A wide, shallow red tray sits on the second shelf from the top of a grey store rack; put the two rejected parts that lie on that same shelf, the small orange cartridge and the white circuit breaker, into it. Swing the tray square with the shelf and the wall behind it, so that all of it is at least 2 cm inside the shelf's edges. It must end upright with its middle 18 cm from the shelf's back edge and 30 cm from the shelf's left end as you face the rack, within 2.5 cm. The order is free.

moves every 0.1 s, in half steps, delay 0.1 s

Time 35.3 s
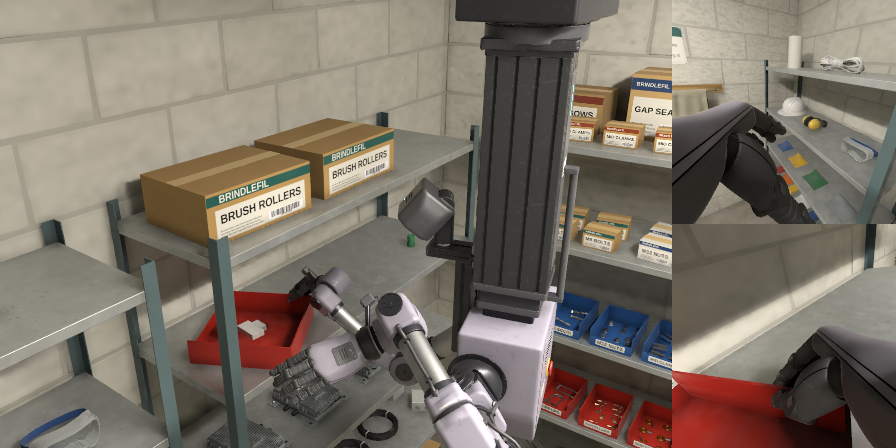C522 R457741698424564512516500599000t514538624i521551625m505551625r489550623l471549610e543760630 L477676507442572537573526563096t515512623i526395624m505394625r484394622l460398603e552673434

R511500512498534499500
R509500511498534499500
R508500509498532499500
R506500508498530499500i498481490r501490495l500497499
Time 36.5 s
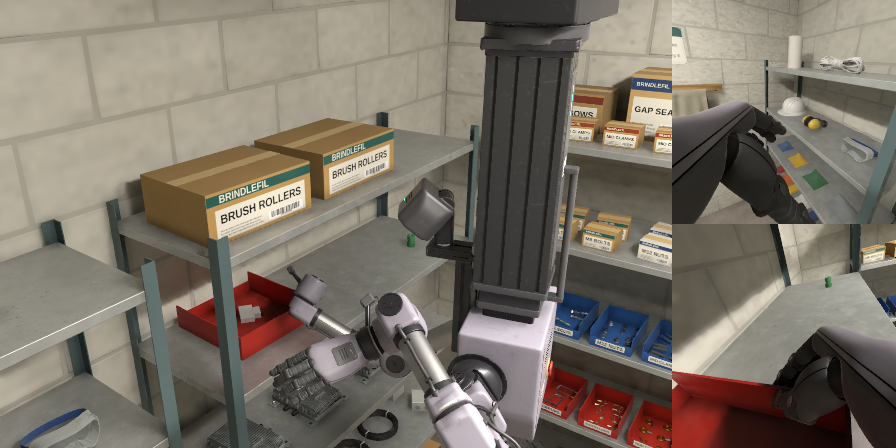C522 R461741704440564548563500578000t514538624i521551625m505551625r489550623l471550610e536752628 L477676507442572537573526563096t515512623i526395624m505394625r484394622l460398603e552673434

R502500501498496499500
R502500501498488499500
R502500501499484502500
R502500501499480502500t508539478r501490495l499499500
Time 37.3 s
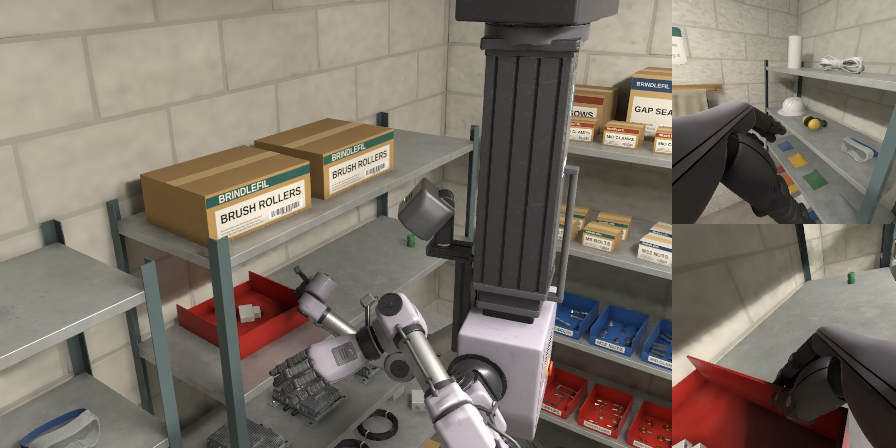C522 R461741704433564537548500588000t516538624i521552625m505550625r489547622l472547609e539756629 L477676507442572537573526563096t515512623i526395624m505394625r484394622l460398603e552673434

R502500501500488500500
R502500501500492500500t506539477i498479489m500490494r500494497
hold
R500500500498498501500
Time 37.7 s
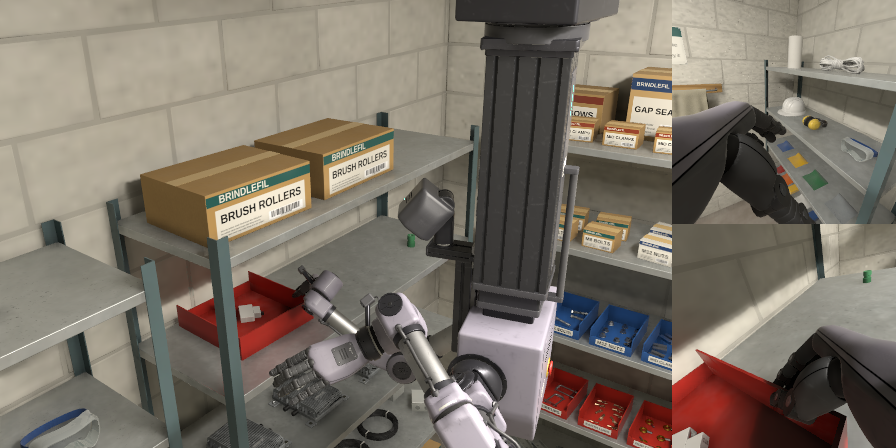C522 R461741704430564531540499592000t516538624i521552625m505550625r489546621l472546609e541758630 L477676507442572537573526563096t515512623i526395624m505394625r484394622l460398603e552673434

hold
hold
R498500499500498500500t503530486i499484493m500492496r500496498
Rt501511497i500494498m500497499r500499499
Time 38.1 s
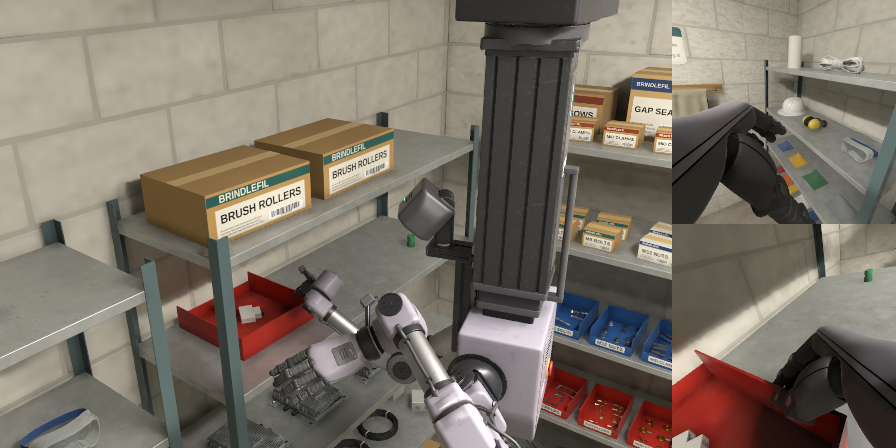C522 R461741704430564530540500592000t516538624i521552625m505550625r489546621l472546609e541758630 L477676507442572537573526563096t515512623i526395624m505394625r484394622l460398603e552673434

R500500500t500499500i500501500m500501500r500501500
Rl500501500
R500500500i500501500m500501500r500501500l500502500
Rt500500499i500501500m500501500r500501500
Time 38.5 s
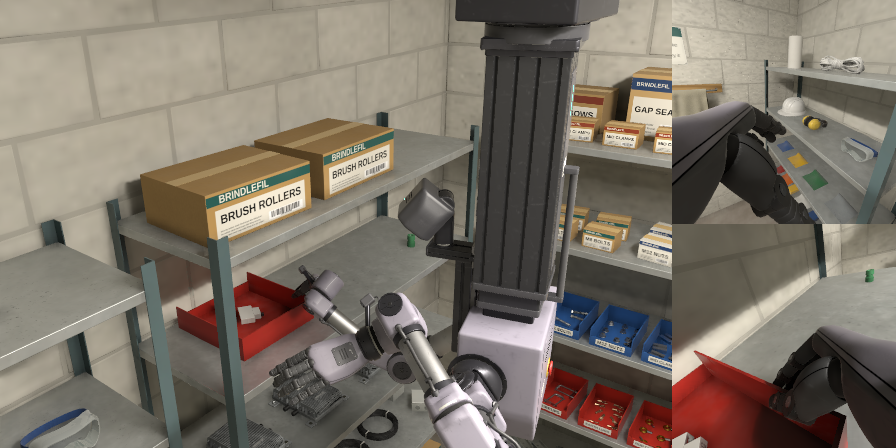C522 R461741703429564530539500592003t516535624i521554625m505551625r489547621l472547609e541758630 L477676507442572537573526563096t515512623i526395624m505394625r484394622l460398603e552673434

Rt500498499i500503500m500503500r500503500l499504500
Rt500495500i501508500m500509500r499508500l498510501
Rt499493500i501509500m500510500r499510500l497513501
Rt499497500i501506500r499508500l498509500
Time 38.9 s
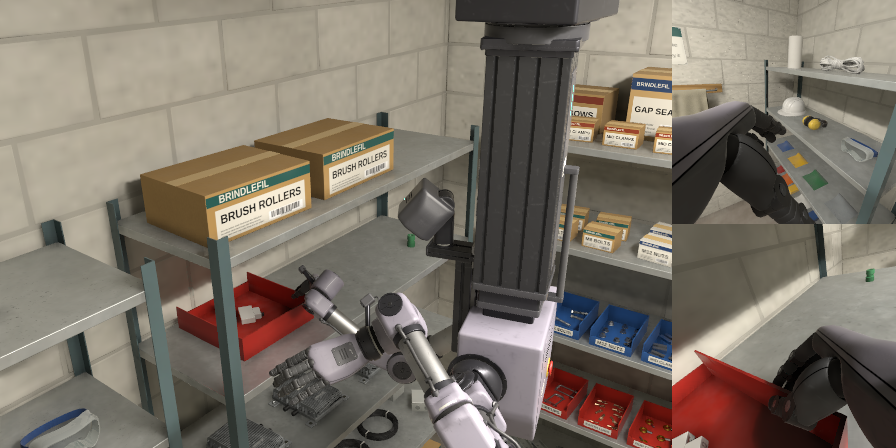C522 R461741703429564530539500592014t516531624i522561625m505559625r489554621l470556609e541758630 L477676507442572537573526563096t515512623i526395624m505394625r484394622l460398603e552673434

Rt499500500i500502500r499508501l499506500
Rl499504500
R500500500500502500500t500499500i500502500m500503500r499506500l499505500
R501500498500508500500t500495500i501505500m500506500r499507500l498507500
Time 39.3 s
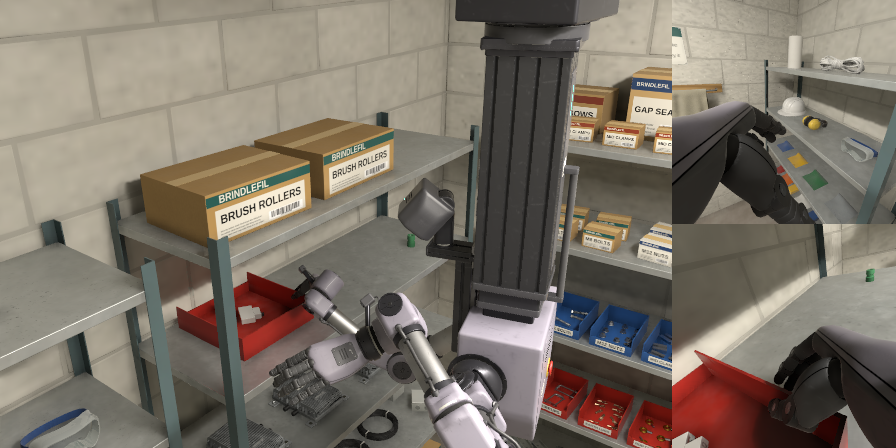C522 R461741704430564530539500592018t515530624i522563625m505563625r488563622l468563609e541758630 L477676507442572537573526563096t515512623i526395624m505394625r484394622l460398603e552673434

R499500498500514500500t500491500i501509500m500509500r499510500l498509500
R497500495500520500500t500489500i501510500m500511500r499511500l498510500
R497500495500524500500t500489500i501511500m500511500r499511500l498511500
R497500495500524500500t500489500i501511500m500511500r499511500l498511500
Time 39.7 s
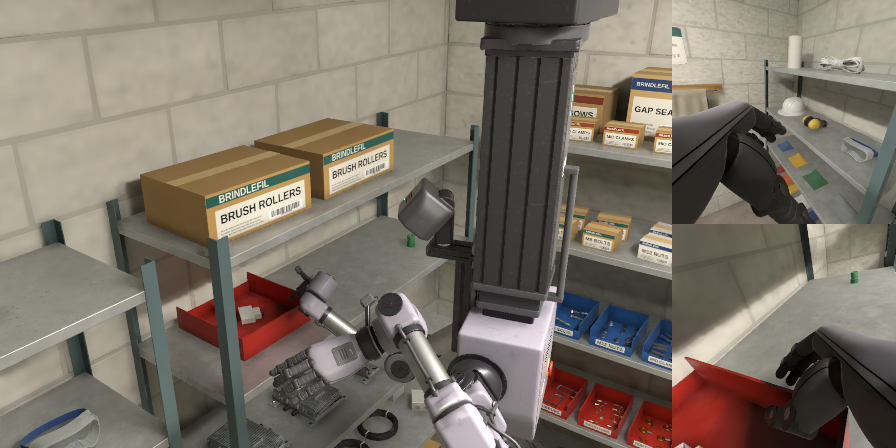C522 R461741703433564538549500587038t515521624i523573625m505573625r487574622l466574609e539756629 L477676507442572537573526563096t515512623i526395624m505394625r484394622l460398603e552673434

R499496498500520500500t500489500i501511500m500511500r499511500l498510500
R498472499t500488500i501511500m500511500r499511500l498507500
R502444501t500488500i501511500m500511500r499511500l499507499
R509418498t500488500i501511500m500511500r499511500l498507498
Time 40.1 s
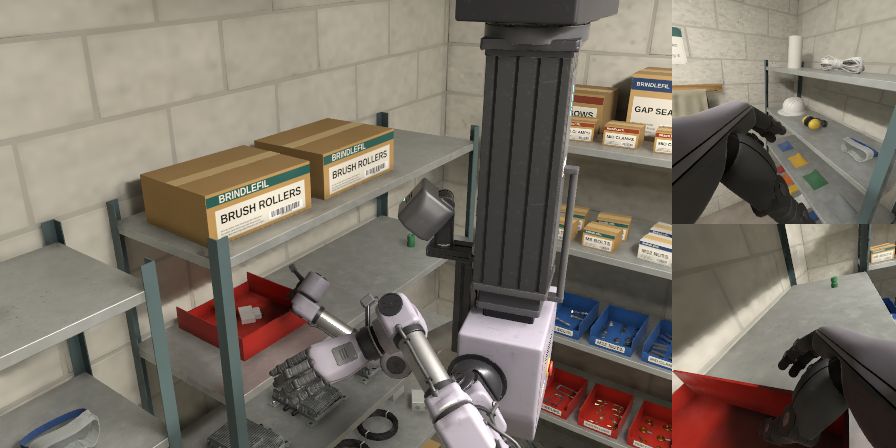C522 R461737703438564545559500581065t515507624i524587625m505587625r486588622l464586609e536752628 L477676507442572537573526563096t515512623i526395624m505394625r484394622l460398603e552673434

R525412495498498499500t500489500i501511500m500511500r499511500l498508497
R555432489498492499500t500489500i501510500m500511500r499510500l498509497
R586456484498488499500t500490499i501507500m500510500r499510500l498508497
R606478479498486499500i501505499l499506497
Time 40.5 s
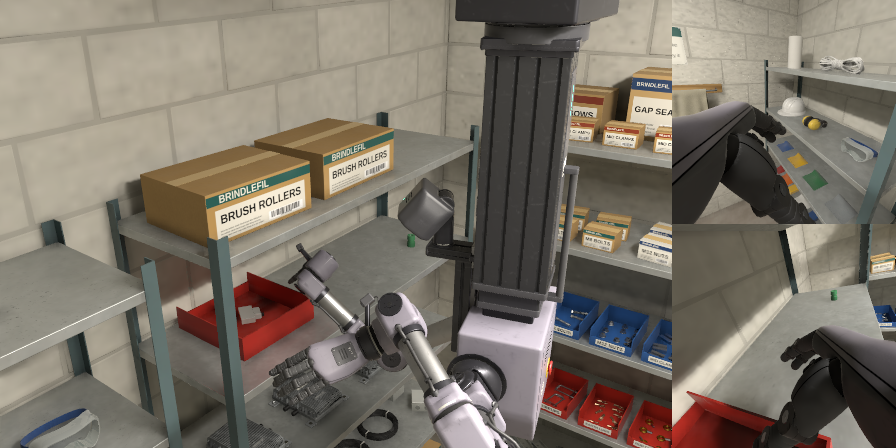C522 R469721701436564542556501583095t515492624i526602625m505601625r484602622l461597606e533748629 L477676507442572537573526563096t515512623i526395624m505394625r484394622l460398603e552674434

R607488477498484499500l499504498
R609496478498484499500
R607498477500484500500
R605500477502486499500
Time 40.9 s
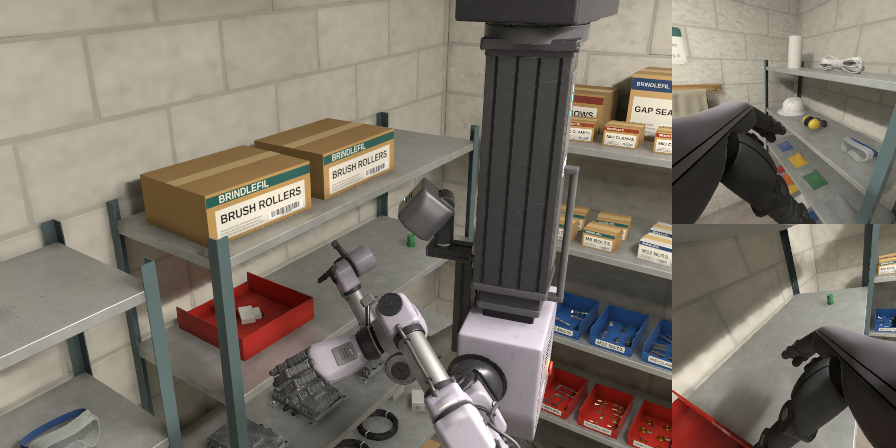C522 R492719696432565534546502589096t515488623i526605625m505606625r484607622l460601604e539757627 L477676507442572537573526563096t515512623i526395624m505394625r484394622l460398603e552674434

R597502477502486499500
R577502481501488498500
R556502487501492498500
R529502492
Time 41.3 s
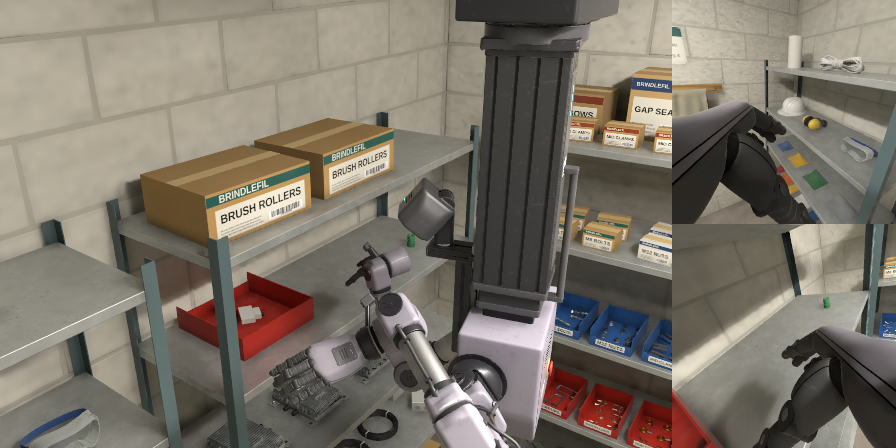C522 R510719691429564528537500593096t515488623i526605624m505606625r484607622l460602603e546764628 L477676507442572537573526563096t515512623i526395624m505394625r484394622l460398603e552674434

hold
R500500500500500500500
hold
hold
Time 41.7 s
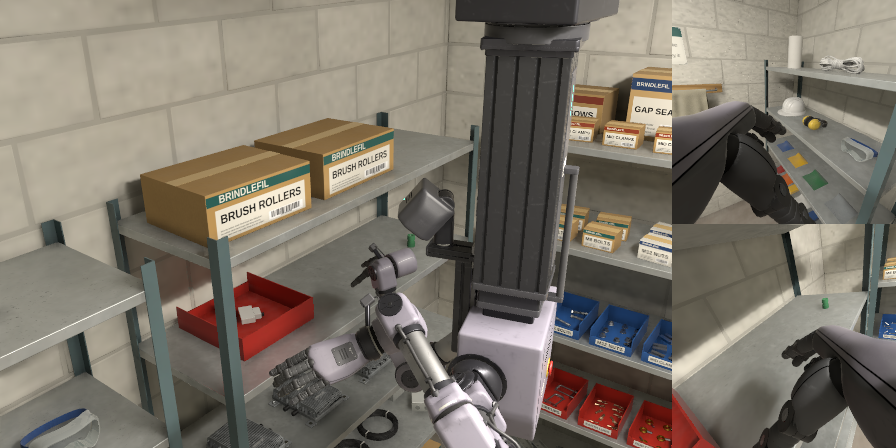C522 R512719691429564528536500593096t515488623i526605624m505606625r484607622l460602603e547765629 L477676507442572537573526563096t515512623i526395624m505394625r484394622l460398603e552673434

hold
hold
hold
hold
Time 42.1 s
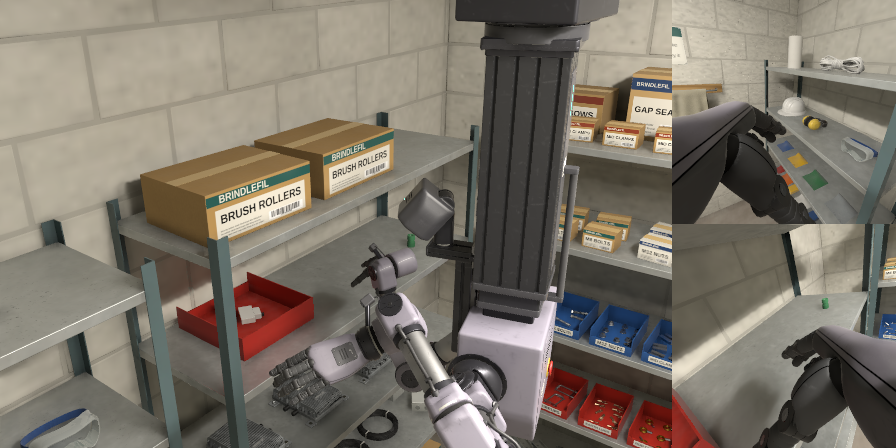C522 R512719691429564528536500593096t515488623i526605624m505606625r484607622l460602603e547765629 L477676507442572537573526563096t515512623i526395624m505394625r484394622l460398603e552673434

hold
hold
hold
hold
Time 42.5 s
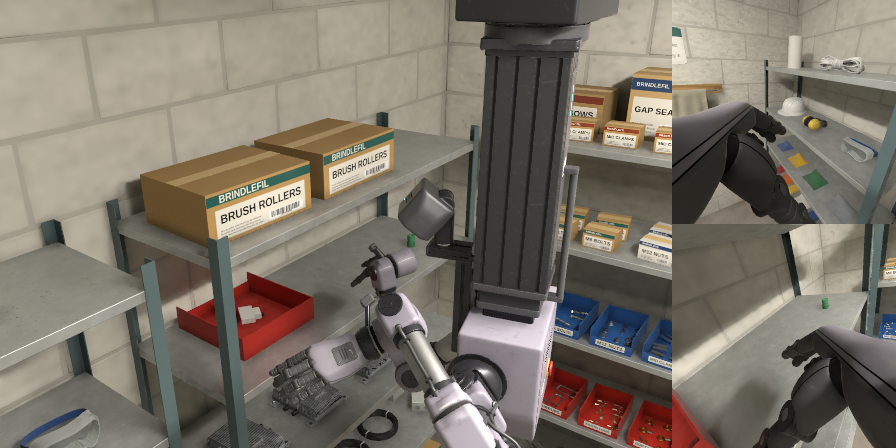C522 R512719691429564528536500593096t515488623i526605624m505606625r484607622l460602603e547765629 L477676507442572537573526563096t515512623i526395624m505394625r484394622l460398603e552673434

done
